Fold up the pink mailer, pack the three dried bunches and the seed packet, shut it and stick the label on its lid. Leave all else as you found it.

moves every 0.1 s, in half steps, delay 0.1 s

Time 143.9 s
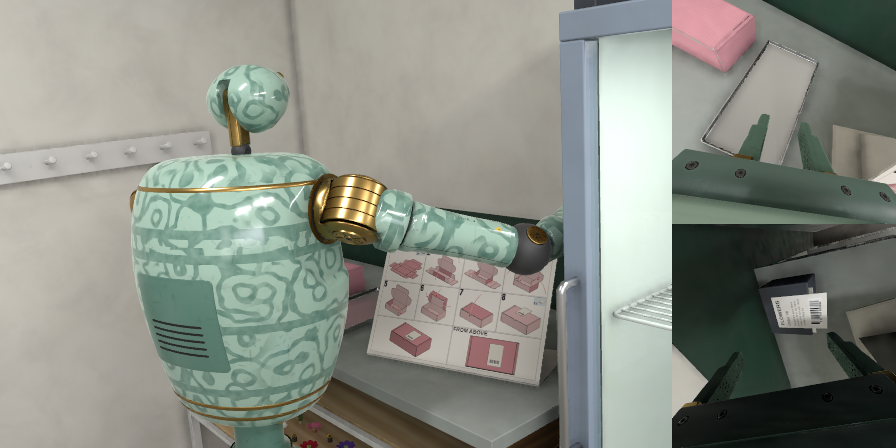C511 R642606609521589540428542445105e577574541 L489612679540571558582500443038e416620625

R496550498
R497530500
R497510500
hold
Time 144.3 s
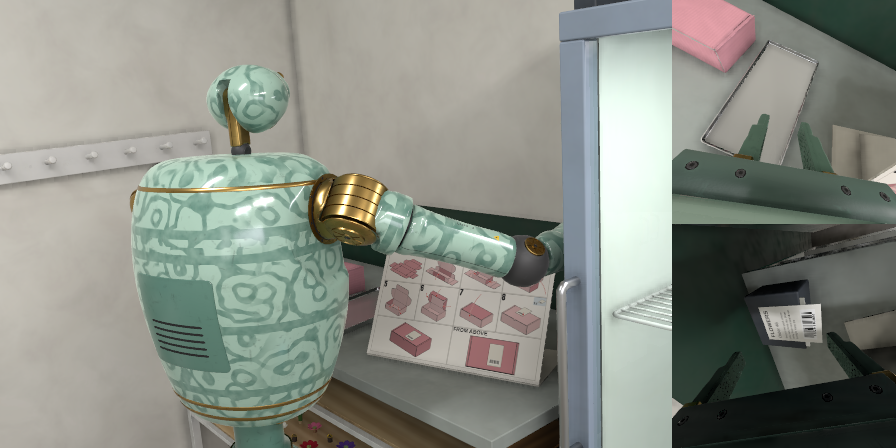C511 R642616609521589540428542445105e576578540 L489612679540571558582500443038e416620625

hold
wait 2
R500498500
Re493514514
R500498500e485526523
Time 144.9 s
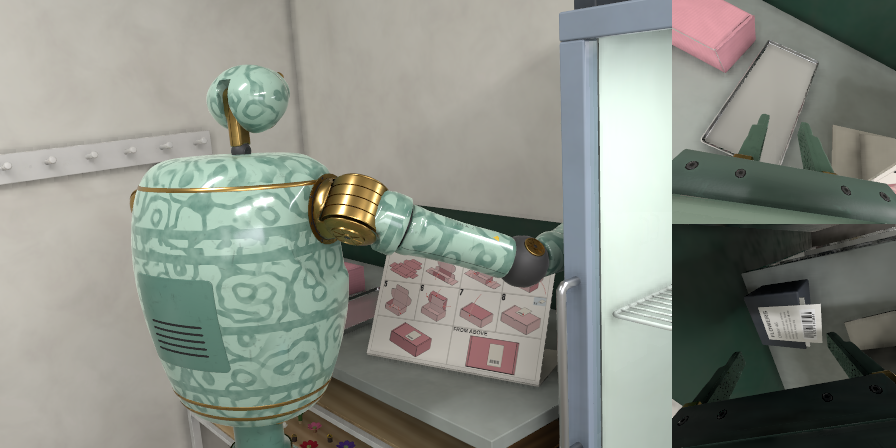C511 R642616609521589540428542445105e575579541 L489612679540571558582500443038e416620625

Re485524526
Re483520527
R500498497500502500500e487516522
Re493508511
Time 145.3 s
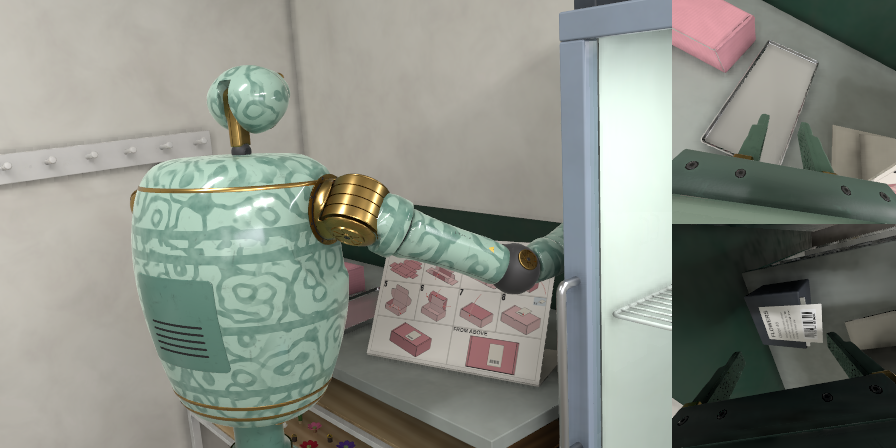C511 R642616609521589540428542445105e573583546 L489612679540571558582500443038e416620625

hold
R500500500
hold
hold
